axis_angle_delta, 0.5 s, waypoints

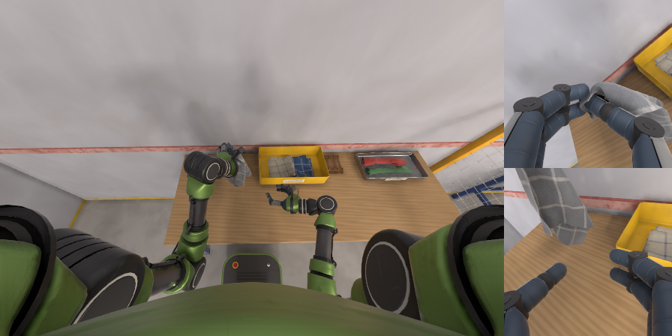R 424 -104 246, 67 58 -48, 58 -80 -15, 47, tips 0 -32 145, 12 32 146, -12 31 146. L 517 85 441, 88 0 -47, -35 -67 -65, 0, tips 0 5 141, 12 -7 144, -12 -8 144. Base. Head 0 58. Camera 101 0 978, 53 0 -85, 0 -100 0

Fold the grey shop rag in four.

right position: 1.0 4.6 0.1; rotation: 0.17 -0.47 0.86 19.4; gripper: 4.2; thumb: 0.0 0.3 0.0; index: 0.0 -0.2 0.0; middle: 0.0 -0.3 0.0
left position: 0.0 0.0 0.0; thumb: 0.0 -1.8 -1.1; index: 0.0 1.8 -0.9; middle: 0.0 1.8 -0.9
base: 0.0 0.0 0.0
